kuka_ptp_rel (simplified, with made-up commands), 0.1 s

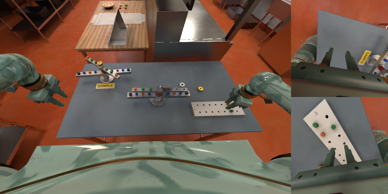R joints 3 66 -12 98 95 -99 -28, 352 -493 86, 0 -1 -100, -94 33 -1, 30. L joints 19 72 -21 118 112 -115 -18, 350 396 188, 0 -2 -100, 100 1 0, 39. Torso joints 445. Base. Camera 102 -2 616, 51 -1 -86, -3 -100 0

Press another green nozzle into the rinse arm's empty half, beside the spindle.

R: PTP_REL {A1 -0.99, A2 -0.11, A3 1.01, A4 -3.21, A5 -0.32, A6 1.85, A7 -4.13}
